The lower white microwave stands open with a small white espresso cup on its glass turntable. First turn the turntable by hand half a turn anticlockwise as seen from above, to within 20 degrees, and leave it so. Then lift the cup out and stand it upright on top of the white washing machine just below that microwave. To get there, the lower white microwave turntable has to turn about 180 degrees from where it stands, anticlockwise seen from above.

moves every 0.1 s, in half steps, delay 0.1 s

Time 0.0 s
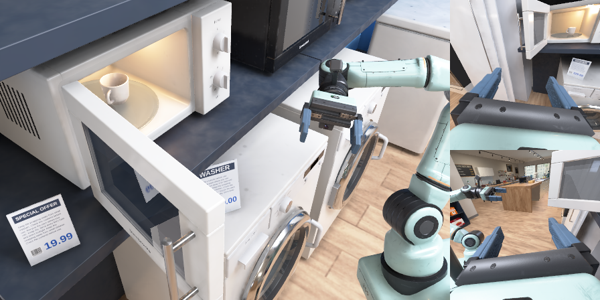C541 R551621400479509403403490520094e635611439 L562621297405513529531527591094e688631301

hold
R500496500 L500496500
R500482500e498484497 L500482500e495476519
R500464500e497466495 L500464500e491456531
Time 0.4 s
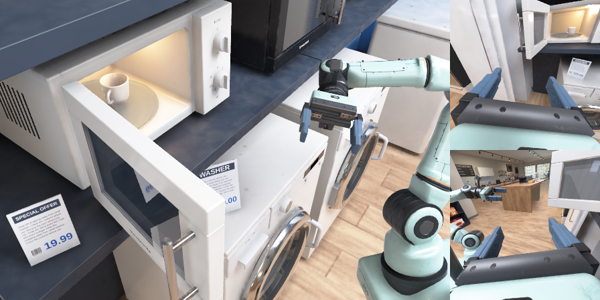C541 R551620399479509403403490520094e635611439 L562621297405513529531527591094e687630302

R497448499e498452492 L497446499e486438539
R494440499e496450493 L494440499e484438536
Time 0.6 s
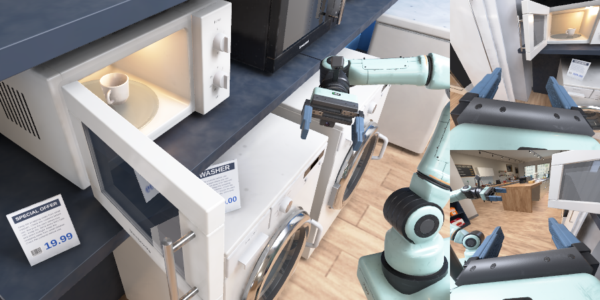C541 R551616400479509403403490520094e635606438 L563616297405513529531527591094e686625305

R497442499e497452495 L497444499e486444530
R500446500499500503500e497452495 L500446500501500502500e486448527
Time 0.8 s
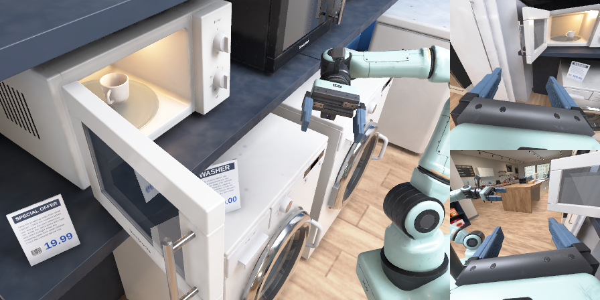C541 R550611399479509403403490520094e635602437 L562611297405513529531527591094e685619308

R500450500e498450492 L498450501e488452526
R497450499e496450490 L497450499e485452528
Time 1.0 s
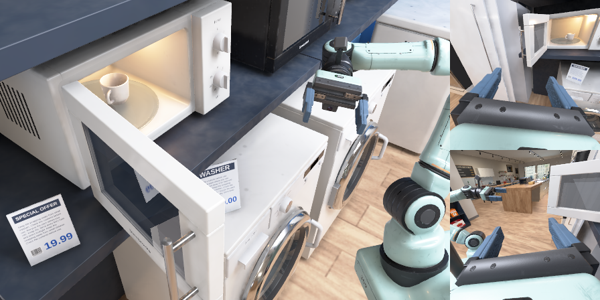C541 R550606399479509403403489520094e635598437 L562606297405512529531527591094e684615311

R497452499e496452490 L497454499e482456532
R500458500e495456489 L500458500e479460539
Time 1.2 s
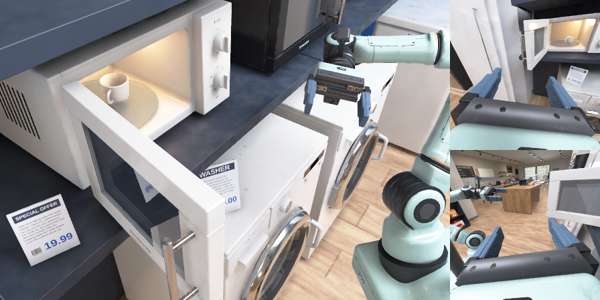C541 R550601399479508403403489520094e634593436 L562601297405512529531527591094e682610314

R503472501501500497500e497464488 L503470501499500498500e479470541
R504488502e500478488 L503488501e483482534
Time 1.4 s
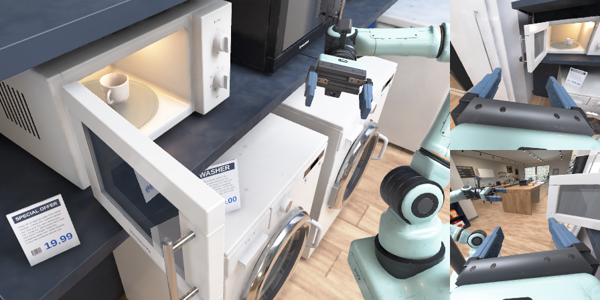C541 R550597399479508403403489520094e634590435 L562597297405512529531527591094e680607317

Le491492520
hold
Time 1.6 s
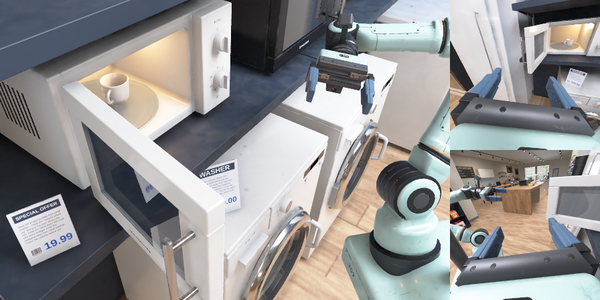C541 R550596399479509403403490520094e634588434 L561597297405513529531527591094e679607320

L508498502
hold
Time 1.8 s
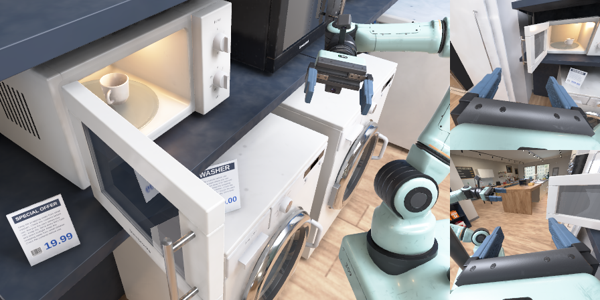C541 R551597400479509403403490520094e634588434 L562597297405513529531527591094e679607320

hold
R475504497501508497500
